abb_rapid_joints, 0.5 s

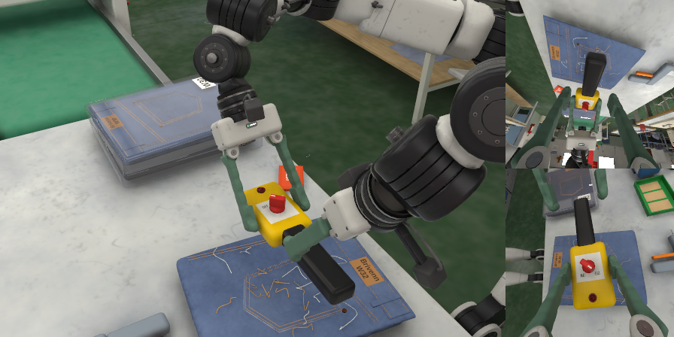R joints 144 35 -97 74 -71 43 52, 680 -179 174, -4 61 -79, 100 0 -6, 75. L joints 147 9 -91 63 -69 35 -112, 681 -53 229, 0 -57 -82, 100 0 0, 77. Torso joints 300. Camera 1006 360 726, -38 -71 -60, -88 47 0
T_ROB_R: MoveAbsJ [144.0,35.1,-96.6,73.9,-70.8,42.9,51.6], vmax, fine, tool0;
T_ROB_R: g_MoveTo 74.7;
T_ROB_L: MoveAbsJ [147.0,8.6,-90.7,63.0,-68.5,35.1,-112.0], vmax, fine, tool0;
T_ROB_L: g_MoveTo 76.9;
Set_torso [299.5];

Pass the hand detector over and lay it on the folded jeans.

T_ROB_R: MoveAbsJ [144.0,35.3,-96.4,74.1,-70.8,42.9,51.7], vmax, fine, tool0;
T_ROB_R: g_MoveTo 64.9;
T_ROB_L: MoveAbsJ [143.3,5.6,-90.9,62.2,-65.6,32.2,-110.5], vmax, fine, tool0;
